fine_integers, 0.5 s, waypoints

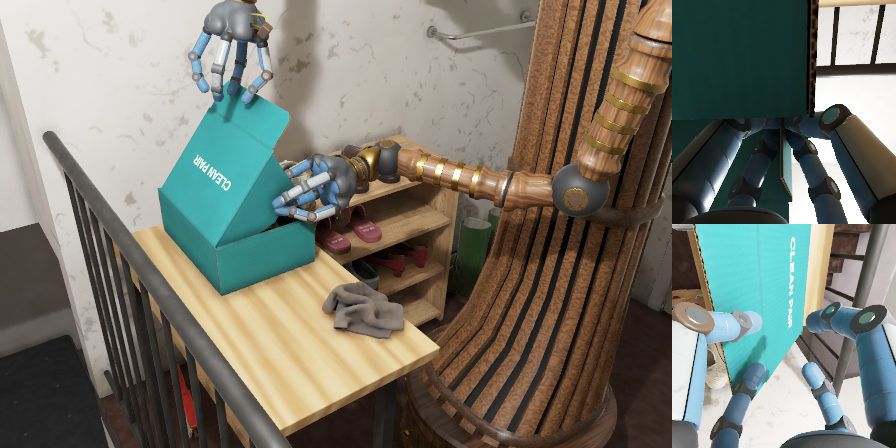R 667 -335 365, 28 2 -96, 73 -65 20, 70, tips 0 -45 179, 45 0 179, 0 45 179, -45 0 179. L 635 -170 163, 99 3 -13, -12 73 -67, 1, tips 0 10 177, 11 -1 178, 0 -10 178, -12 1 178. Base. Camera 1120 840 777, -45 -73 -51, -85 52 1
66705,-33546,36533,27414,12569,3984,6998,0,-4493,17885,4477,-6,17901,-35,4466,17917,-4473,28,17861,63548,-16951,16326,-6578,16044,-5266,69,0,1037,17693,1136,-87,17802,3,-993,17829,-1162,76,17826,0,0,0

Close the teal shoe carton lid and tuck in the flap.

63721,-33937,32361,27469,12573,3909,7011,0,-4497,17883,4419,-6,17914,5,4515,17901,-4465,26,17866,63621,-17081,16188,-6489,16101,-5240,0,100,-1362,15896,-2066,712,15497,-498,3108,14231,2334,-1623,15027,4,4,5
